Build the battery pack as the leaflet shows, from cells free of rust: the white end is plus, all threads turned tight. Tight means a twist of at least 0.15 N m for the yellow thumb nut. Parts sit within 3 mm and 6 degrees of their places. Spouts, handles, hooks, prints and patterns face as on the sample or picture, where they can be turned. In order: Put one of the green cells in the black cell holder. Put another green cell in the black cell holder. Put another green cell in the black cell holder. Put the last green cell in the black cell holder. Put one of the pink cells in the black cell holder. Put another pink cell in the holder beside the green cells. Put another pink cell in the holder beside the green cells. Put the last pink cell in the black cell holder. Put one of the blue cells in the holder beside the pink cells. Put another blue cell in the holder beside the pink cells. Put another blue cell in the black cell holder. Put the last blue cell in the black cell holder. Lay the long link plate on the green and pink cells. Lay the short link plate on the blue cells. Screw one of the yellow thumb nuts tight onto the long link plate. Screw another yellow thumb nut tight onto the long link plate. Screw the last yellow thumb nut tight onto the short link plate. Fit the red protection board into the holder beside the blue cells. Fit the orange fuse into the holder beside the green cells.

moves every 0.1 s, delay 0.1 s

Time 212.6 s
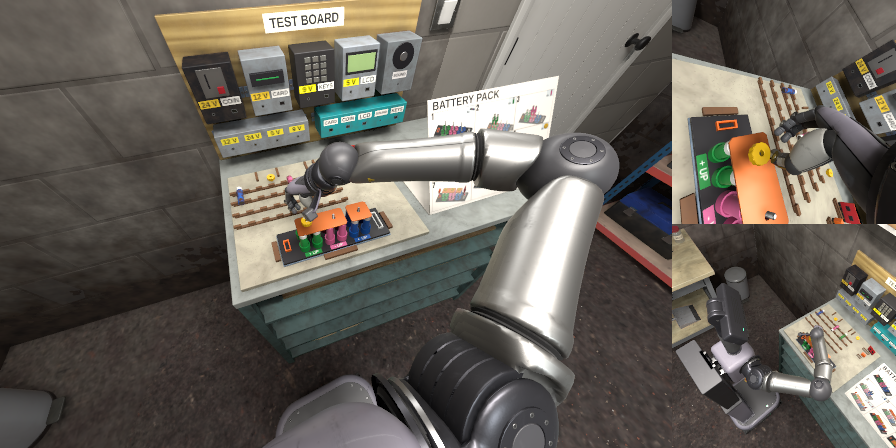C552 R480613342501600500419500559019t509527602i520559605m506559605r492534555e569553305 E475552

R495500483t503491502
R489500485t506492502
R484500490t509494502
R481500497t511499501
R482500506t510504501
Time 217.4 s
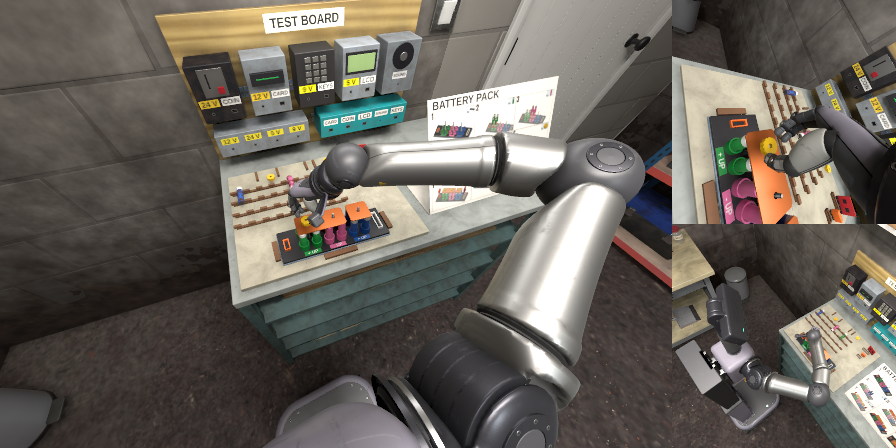C552 R483609337501600501419500559026t512520604i520559605m506559605r492534555e572553303 E475552

R498511501499500501500
R498512501
R498509501
R499505500
hold
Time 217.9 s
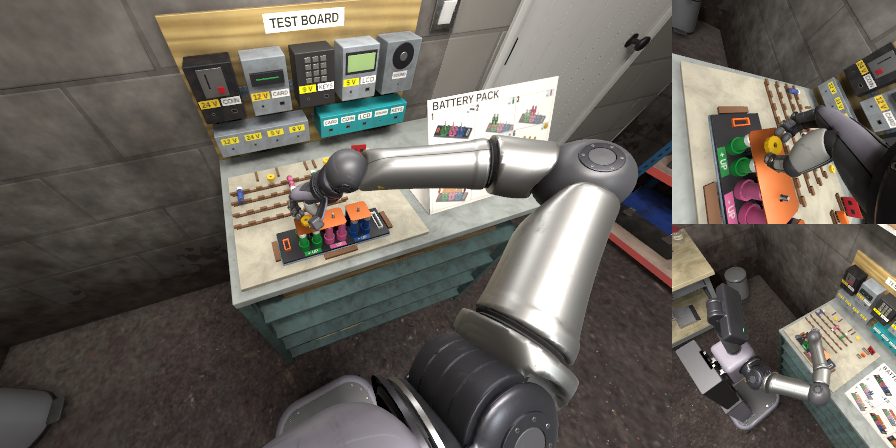C552 R482613337500600500419500559026t512520604i520559605m506559605r492534555e572554304 E475552

hold
hold
Rt501503500i499497500m500497500
Rt501504500i499496500m500496500
Ri500496500
Rt500498500i500496500m500496500
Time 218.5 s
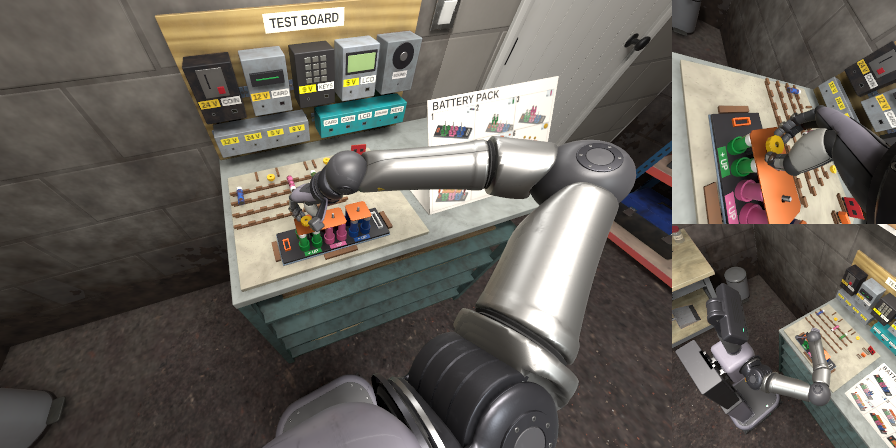C552 R482613337500600500419500559021t513522604i520556605m506556605r492534555e572554304 E475552

Rt500499500i500501500m500498500
Rt500504500i500499500m500499500r500500499
Rt501509498i499497499m500498499r500500497
Rt501506499i500498499m500499499
Ri500497499m500498499r500500498
Rr500500498
R499499499500503500500r500500498
R499499499500518499500t500505499r500500498e495496502
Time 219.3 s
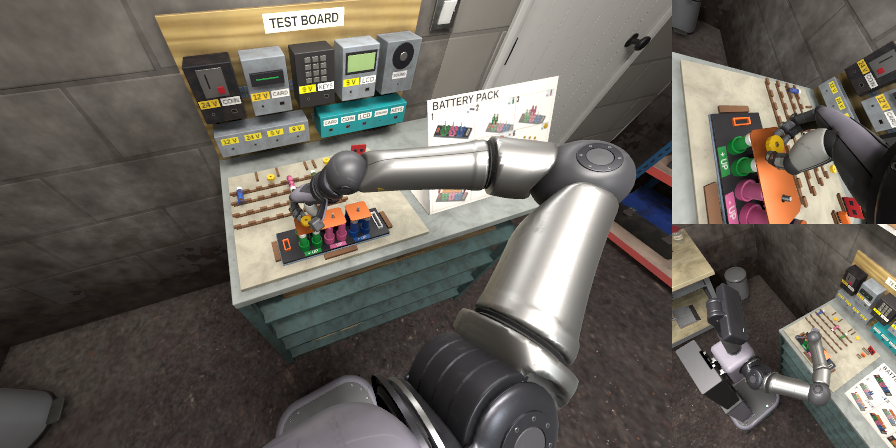C552 R482613337500600500419500559019t513523604i520555605m506554605r492534552e572554304 E475552

R499500499500536499500r500501498
R499500499500553499500m500497500
R499499499501565500500
R499499500502573500500t502506499i499496500m499496499r500501499
R499499500502577500500e435475514
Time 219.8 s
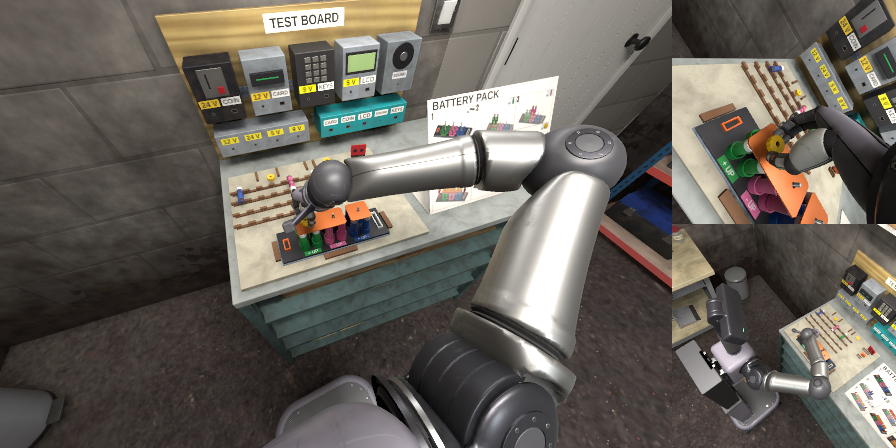C552 R482614337501600498461502592018t511524604i520555605m506554605r492535549e561547307 E475552

R499499500502579500500t503507498i499496499r500501498
R499499500502579500500
R499499499502579500500t503508498
R499499499502579499500
R499499499501578499500
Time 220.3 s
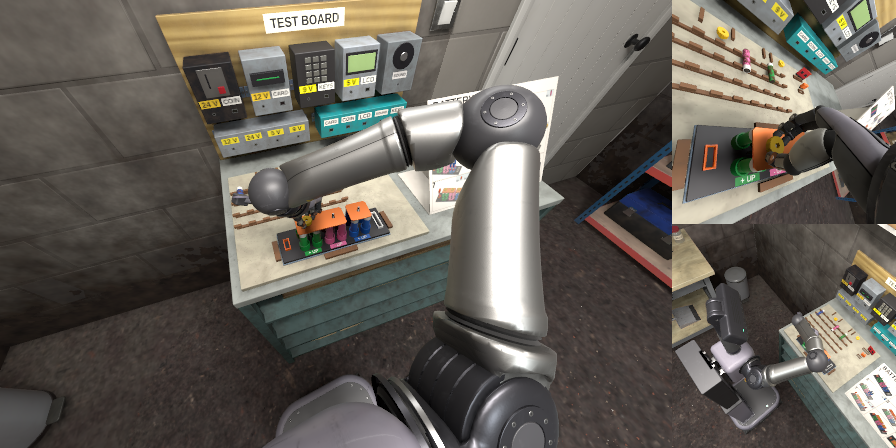C552 R483614337500600499560501580018t512523604i520553605m505553605r492536547e536542311 E475552

R499499499500578499500e453505501
R499499499500578500500e458502497
R499499499500579500500
R498499500501579500500
R499499500501579500500
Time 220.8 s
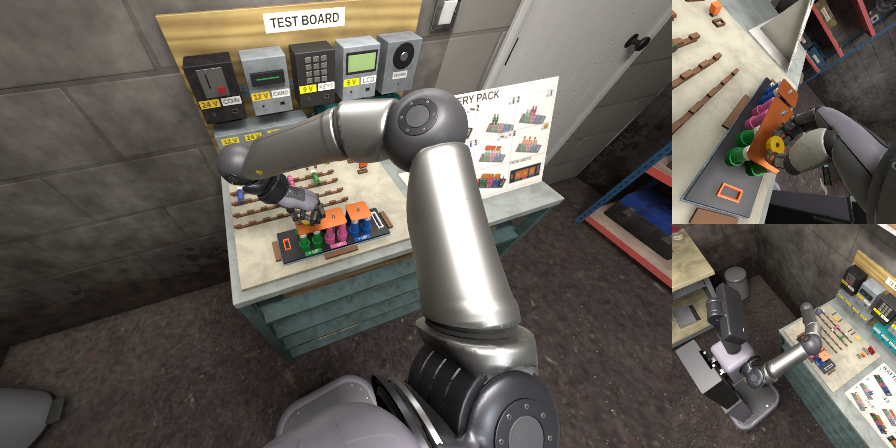C552 R483614337500600500599500490018t512523604i520554605m505553605r492536547e522544311 E475552

R499499500500578500500
R499499500500578500500
R500499500500578500500
R500499500500579499500e541514510
R500499500499579499500e558521510
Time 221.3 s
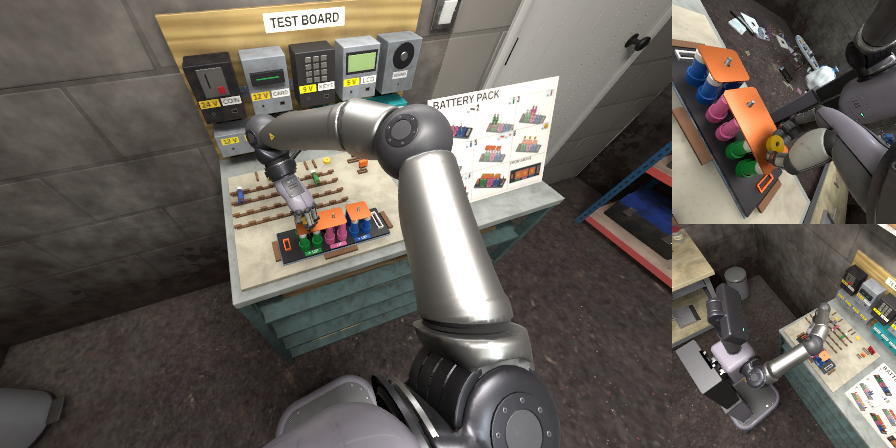C552 R482614337499600501551501414017t512524604i520554605m505554605r492536547e524549314 E475552

R500499500499579500500e570527508
R500498500499579500500
R500498500500579500500e572511490
R500498500500579500500
R500499499500579501500
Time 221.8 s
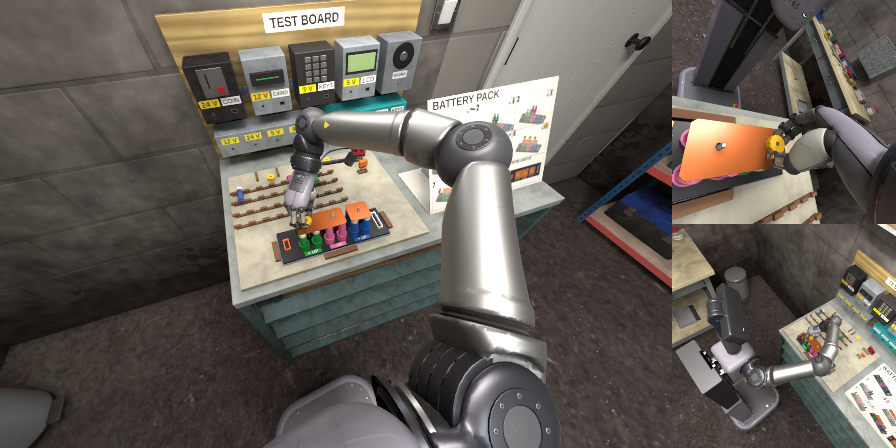C552 R482614337501600500452501412017t513524604i520555605m505554605r492536547e547555315 E475552

R500499499500578501500
R499499499500578502500t501506499i499495499e535466467
R499498499500566502500t500503499i499497499m500498499
R499498499501545502500t500501500i500501500m500501500
R499498499500512502500t500499500i500502500m500502500
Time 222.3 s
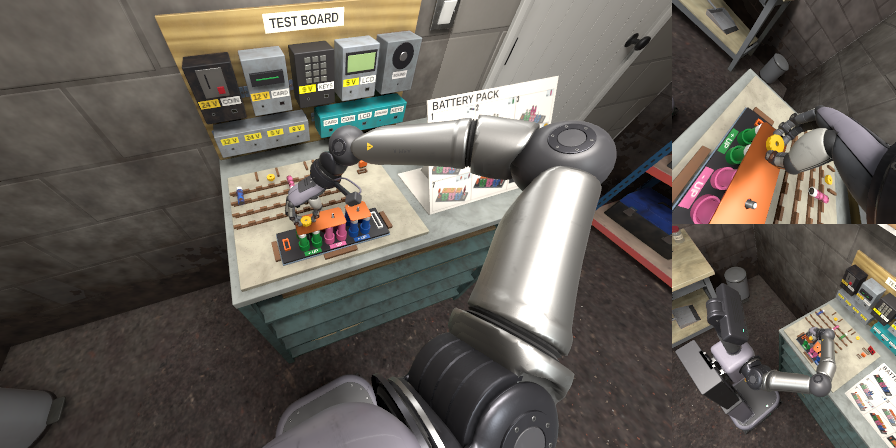C552 R482614338501600500400501495018t513524604i520555605m505554605r492536547e565548305 E475552

R499499499500476501500t501498500i500503500m500503500
R499500499500448500500t501498500i500503500m500503500
R500500500500432500500
R499499499499425501500m500502500r500499501
R498498498499423501500t500499500r500499504
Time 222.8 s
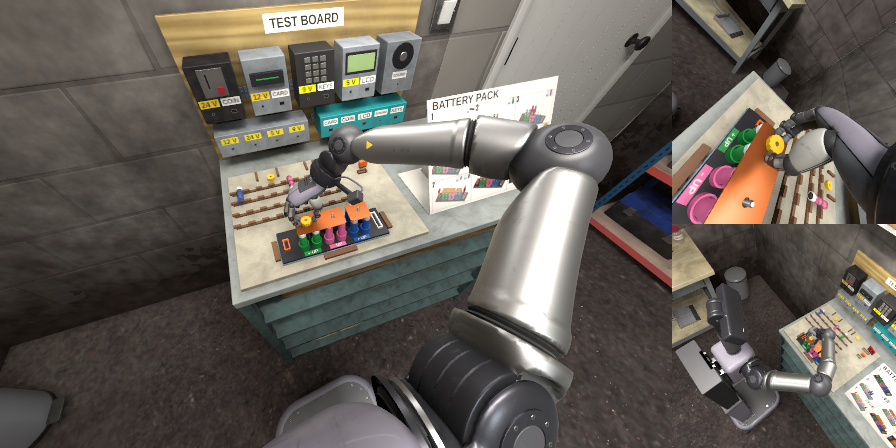C552 R482614337501600500404502473024t513521604i520559605m505557605r492536547e563551308 E475552

R498498498499422502500r500498505
R498499498499422501500t500499500r500499505
R499499498499421501500r500499504
R499499498499421500500m501501500r500500503
R499499497499422500500
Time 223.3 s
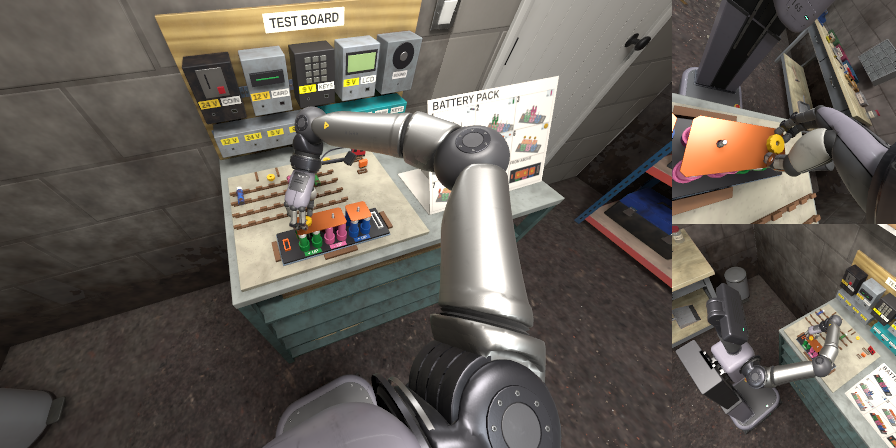C552 R482614337500600501473501404026t513520604i520559605m505559605r492534554e543557317 E475552

R499498497499422499500
R499499498500422499500e461485493
R499498498500422500500e466468485
R500498498500422500500e472457479
R501498498500422499500
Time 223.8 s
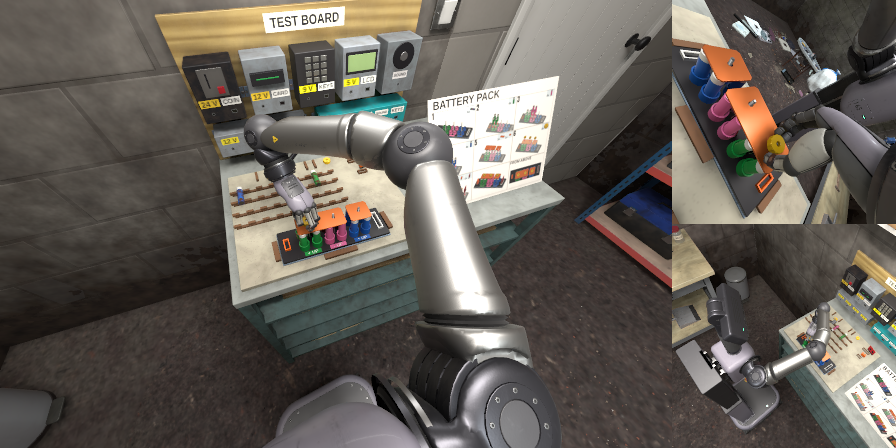C552 R482614337499600501569501428027t513520604i520559605m506559605r492534555e525554316 E475552

R502498499500423499500
R502499499500422499500
R501499499500435499500
R500499498500456499500
hold
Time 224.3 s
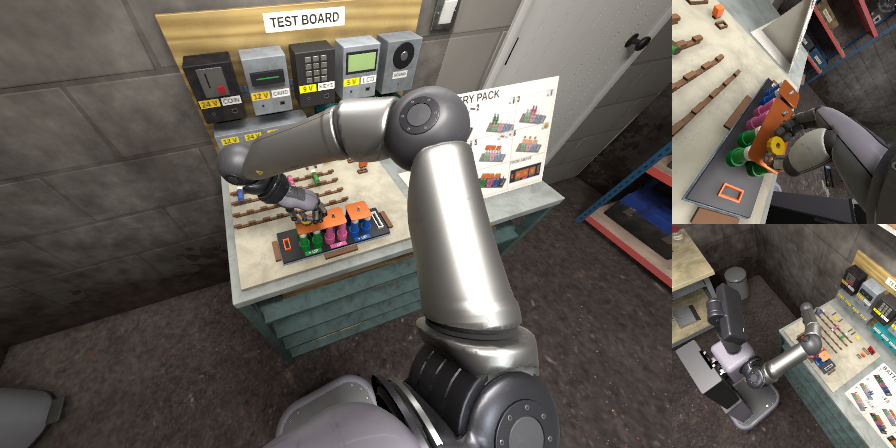C552 R482613337499600500598501521027t513520604i520559605m506560605r492534555e525542310 E475552

R498499499
hold
hold
hold
R500499499500477500500
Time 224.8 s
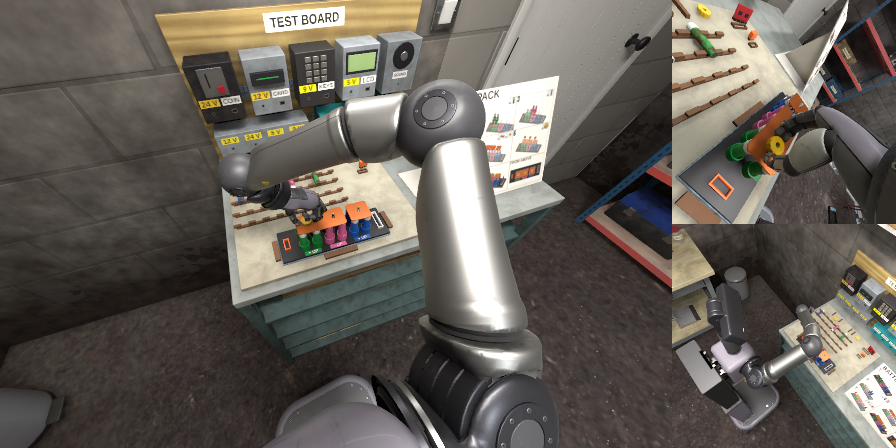C552 R482613337500600500592500539027t513520604i520559605m506560605r492534555e527540310 E475552

R501499499500454500500
R501499499500435500500
R501499499500427500500
R500499499500424500500
R499499499500422500500
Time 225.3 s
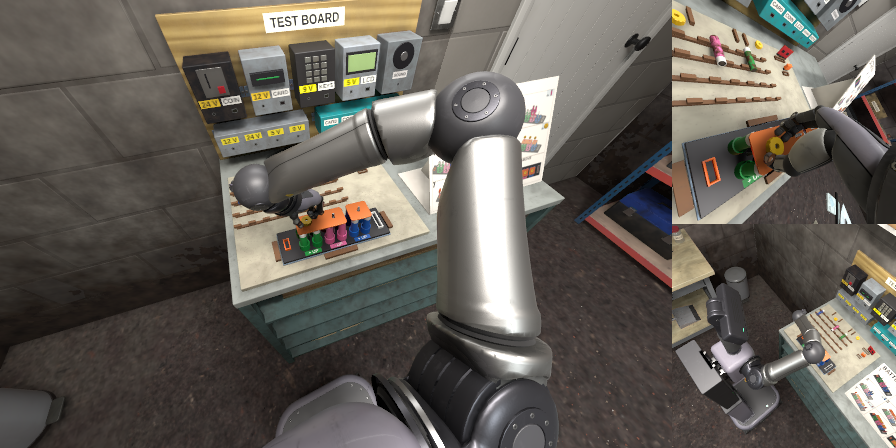C552 R483613337500600500558500581027t513520604i520559605m506560605r492534555e537538309 E475552

R499499498500422500500
R499499498501422500500
R499499498501426500500
R499499498501431500500e545518487
R499499499501444501500t500504500i500495500m500496500
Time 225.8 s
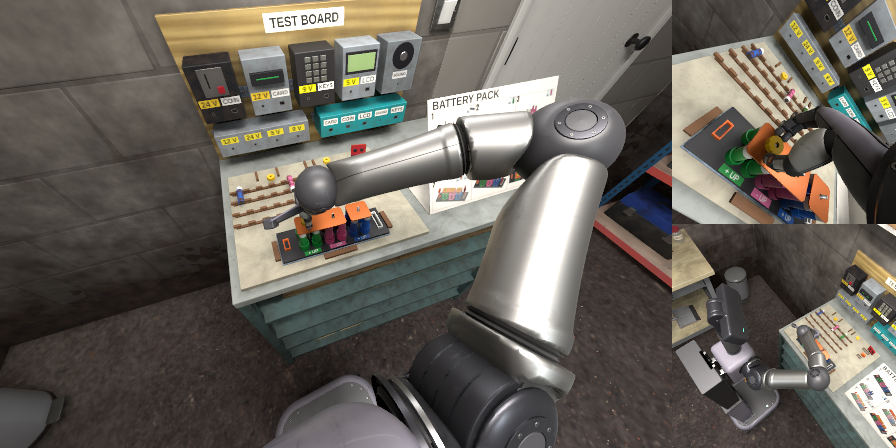C552 R482613337501600498461502592027t513520604i520559605m506560605r492534555e562544305 E475552

R498498500502463502500
R499498501502480502500t500504500i500495500m500496500
Rt500504500i500496500m500496500
R499499500t500501500i499499500m499500500
Rt500505499i499497499m499499499r500500499
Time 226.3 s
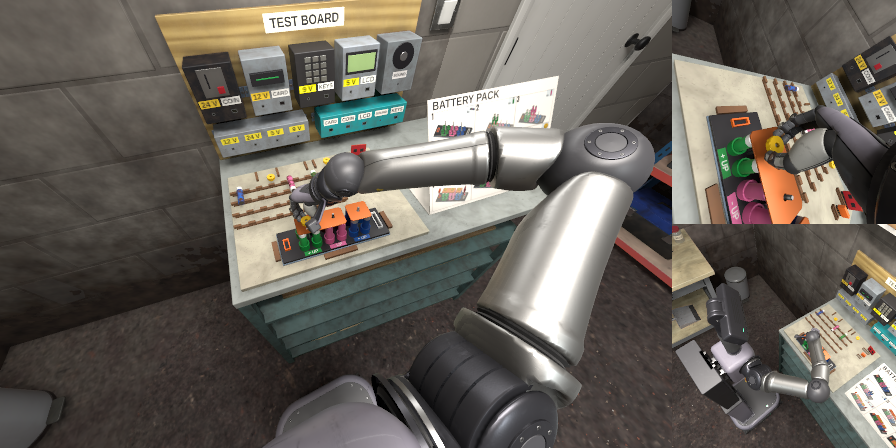C552 R482613337500600500421500562019t513523604i520555606m506555605r492534555e570548302 E475552

Rr500500497
Rt500507498i500496499m500497499
Rr500500498
R500499500500509499500i499496499r500500498
R500500500499526499500r500500498
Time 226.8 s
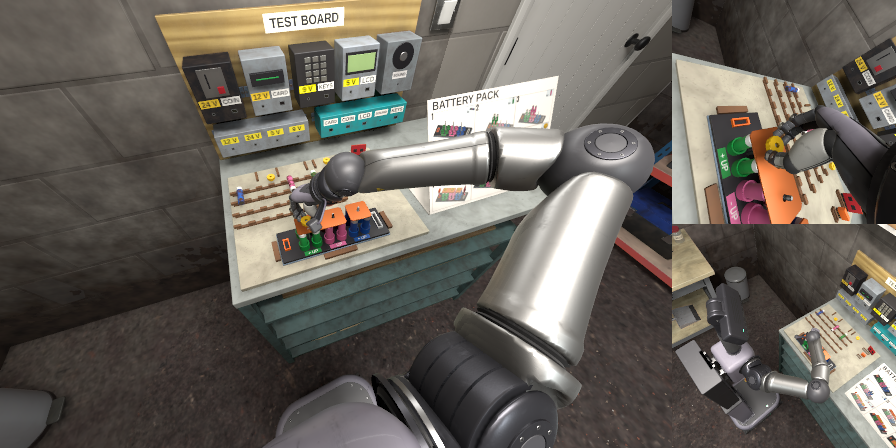C552 R482613337500600500421500561018t513524604i520554605m505554604r492534552e570548302 E475552

R499500499499543499500r500500498e477482504
R499500499500557499500t500507499i499495499r500500498
R499499500501567499500r500501498
R500499500502573500500m500497500
R499499500502577500500t500508498m500497499r500501499
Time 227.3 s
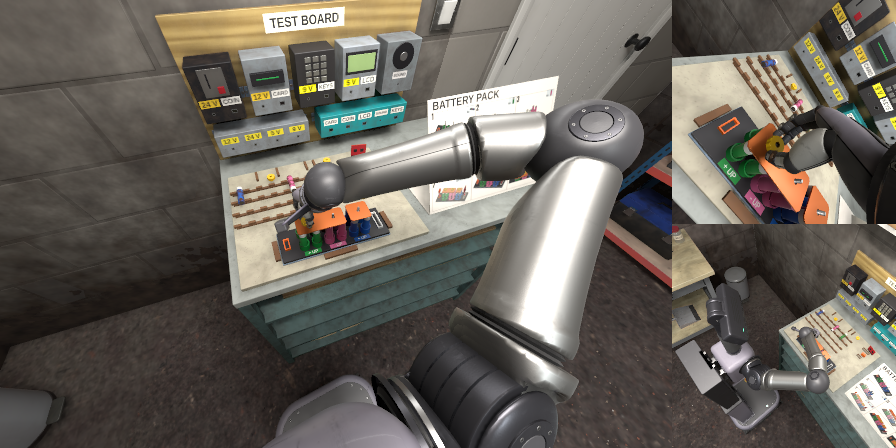C552 R482614337501600498462502593018t513524604i520554606m505554604r492534549e560541304 E475552

R500499500502578500500r500501499
R500499499502578499500t501509498
R500499499502577499500r500501499
R499499499502577499500
R499499499501577499500
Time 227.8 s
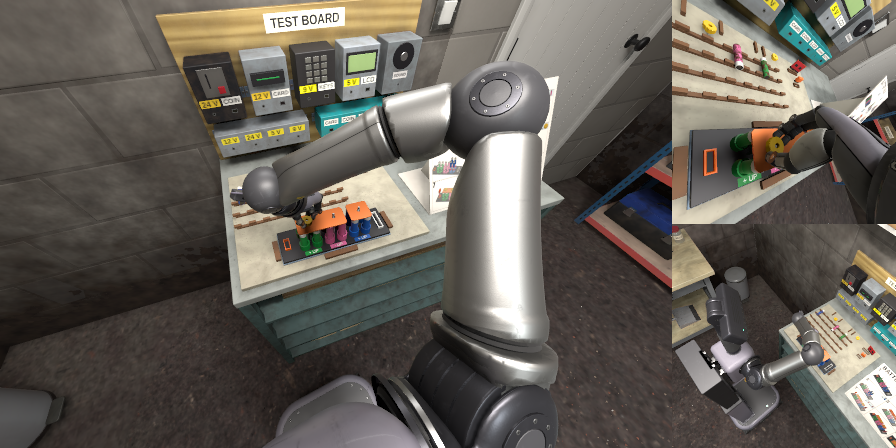C552 R483613337500600499559501581018t512523605i520553605m505553604r492536548e535535307 E475552

R499499499501577499500
R499499499500577499500t505509498i500497499
R499499498500577499500t506508498i500498499
R499499499501577499500t507507498r500499501
R500499499501577499500
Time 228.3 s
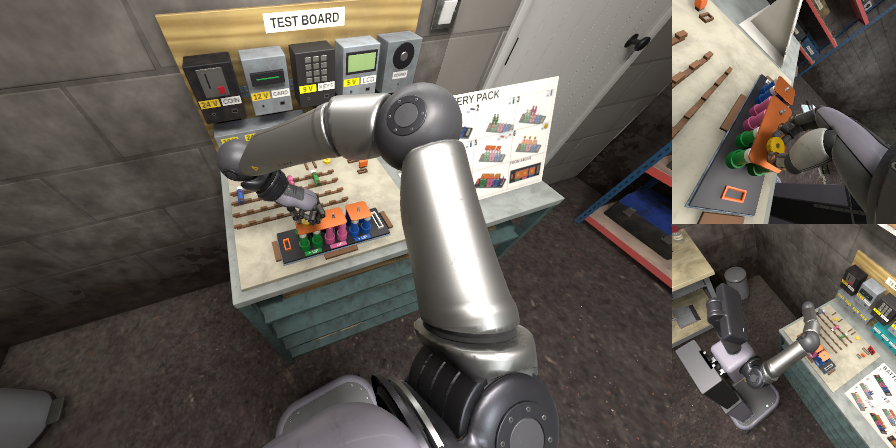C552 R482613337500600499600500492017t510524604i520553605m505555605r492536547e520542310 E475552

R499499499501577500500t506506499e511521513
R499499498500577500500t507507499
R499499498500577500500t504508498i499497499m499494498e533514511
R499499499500578499500r500500499e547516511
R498499498500578500500r500501499e561522511
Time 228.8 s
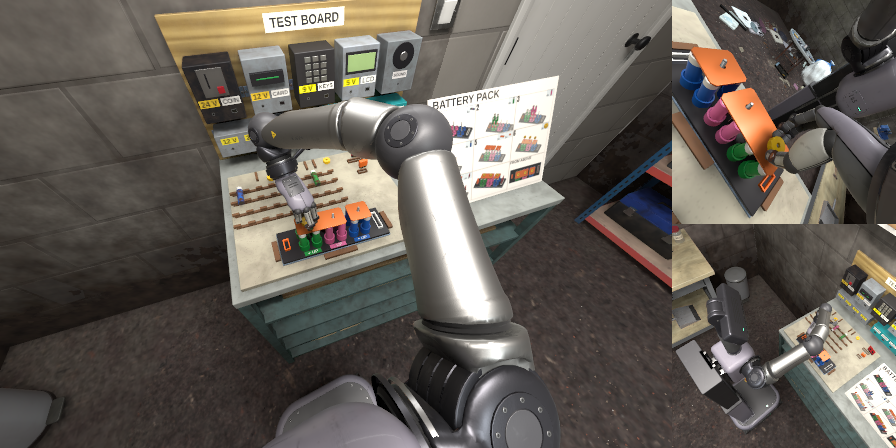C552 R482613337500600500546500411017t514525604i521553605m505556605r492535548e524549314 E475552

R497499498500578500500m500493498e572526506
R498499499500578500500
R498498500500578500500
R497498500501578500500e565498480
R497498501501576501500t501505499i499498500m500494498
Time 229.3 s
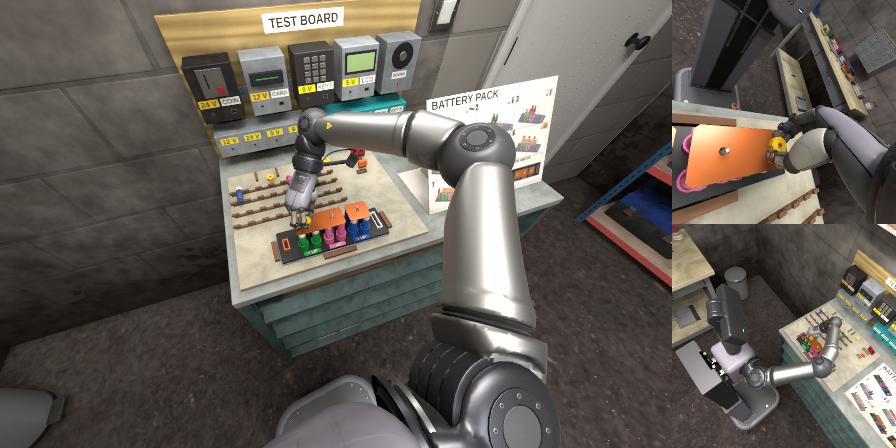C552 R482614337502600500448501414016t514525604i521552605m505556605r492536547e548555315 E475552

R497498501501559502500t500502500i500499500m500497499
Rt500499500i500501500m499500500
R497499501500502502500t500498500i500502500m500502500
R498499501501474501500t500497500i500503500m500503500
R498500501501454501500
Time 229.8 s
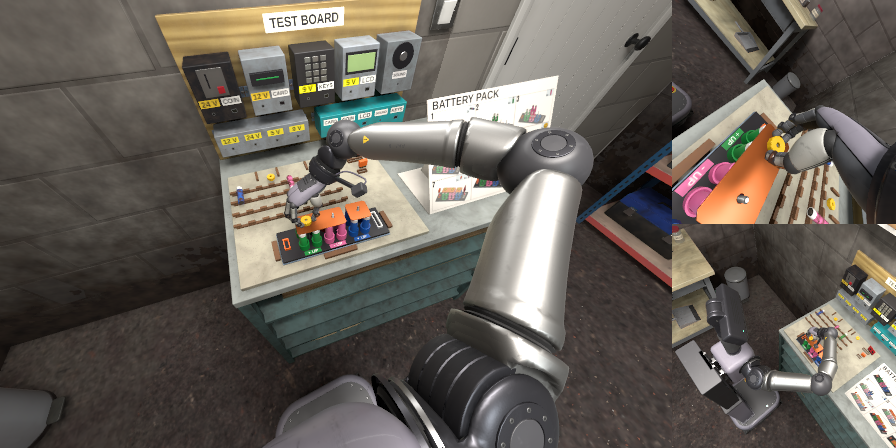C552 R482613337501600499406500467020t513523604i521554605m505558606r492536547e563553309 E475552

R498500500500445500500
R498500499500441501500i499500499
R498499498499440501500
R499499498499440501500
R499499498499442500500
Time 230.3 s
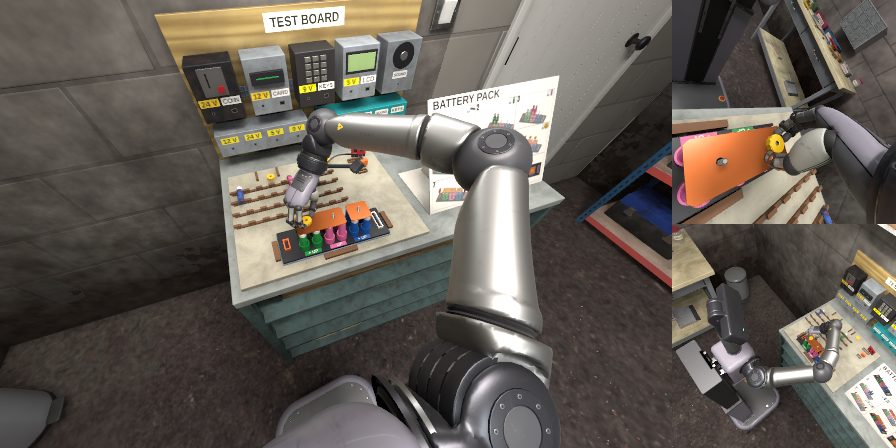C552 R482613337501600500447500415024t513522604i521557605m505560606r492536547e549557315 E475552

R499499498499456500500i500499500
hold
R500499498500488500500
hold
R500499499
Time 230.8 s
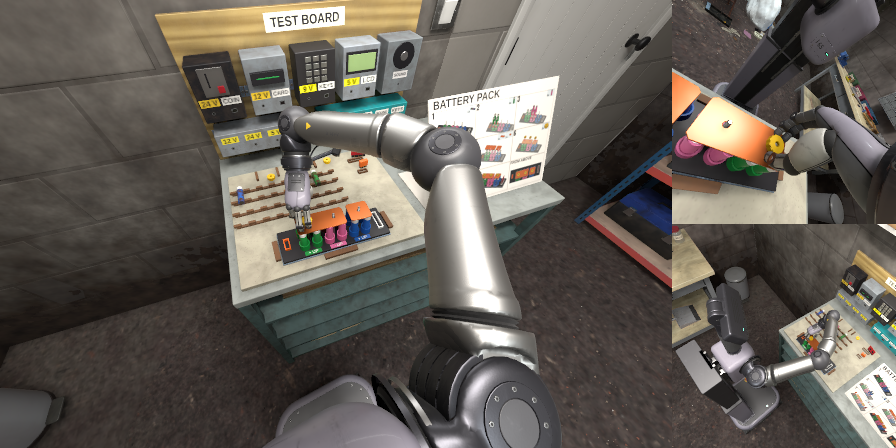C552 R482613337500600499498499400024t513521604i521557605m505560606r492536547e537558318 E475552

Ri500501500r500500501
Rt500499500i500502501r500499504
R499500498
R500501498501500500500t500503500i499498500m500496499r500498507
Rt500504500i499494500m500494500
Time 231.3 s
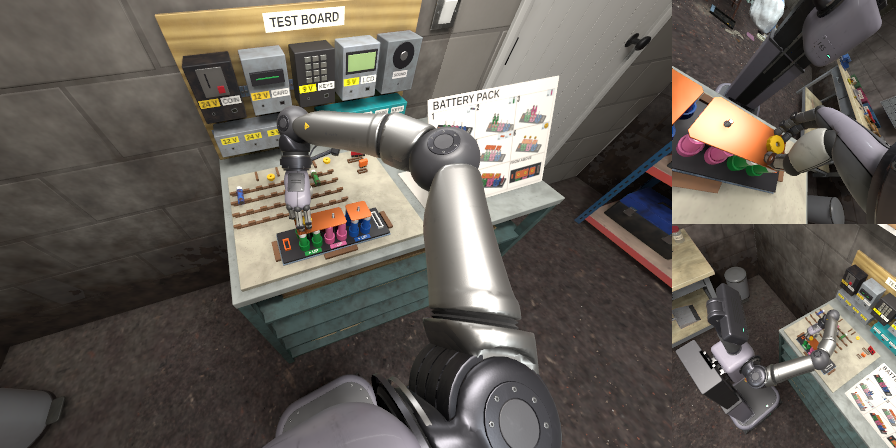C552 R482613337500600499499499400026t513521604i521558605m505560606r492535550e537558318 E475552

Rt500504500
Rt500499500i500499500m500495500
Rt500503499i500498499m500498499
Rt501512497i499494498m500495498r500500498
Rt501517495i499491498m500493497
Ri499492498r500500497
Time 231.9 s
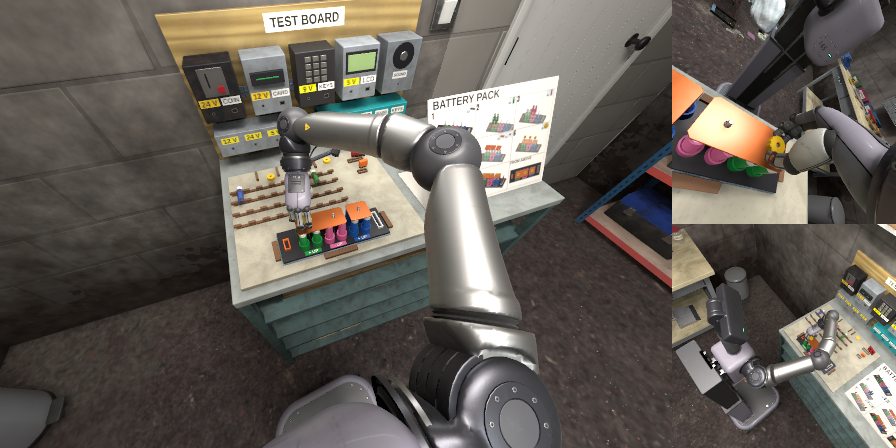C552 R482614337500600500499500400018t513524604i520554605m505554605r492534554e537558318 E475552

Ri499491498m499492497
Rt502515496r500500498
R499499498500501500500r500500498
R499499499500510500500
R499499499500521500500t503515495r500500498
R499499499501530500500
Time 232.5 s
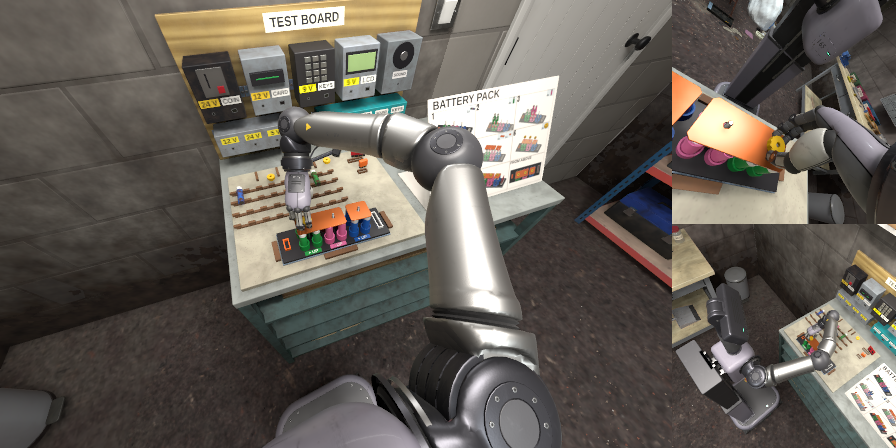C552 R482614337500600500495500400016t512524604i521553606m505554605r492534551e537558318 E475552

R500499499501534500500t504517494i498491497m500492496r500500498
R499499499500536500500t504519494m500491496r500501498
R499499499500537501500t504520493i497490496m500490496
R499499499500537501500t506521492i497489496m500489495
R499499499500537501500r500501499
